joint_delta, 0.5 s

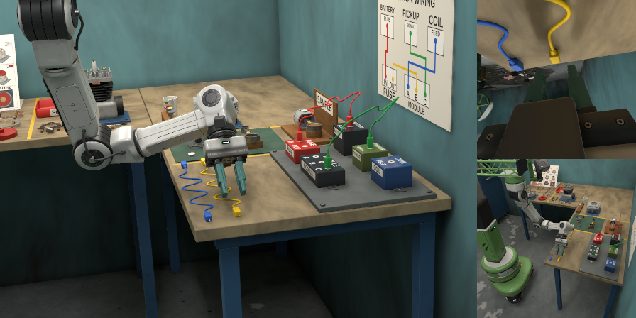R joints -70 23 87 107 -64 -92 -113, 669 -183 53, -8 -67 -74, 99 -12 0, 32. Torso joints 459. Base. Camera 144 -1731 631, 31 90 -30, 94 -34 -5

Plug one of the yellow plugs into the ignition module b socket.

R492478528461527528529500 B500500500
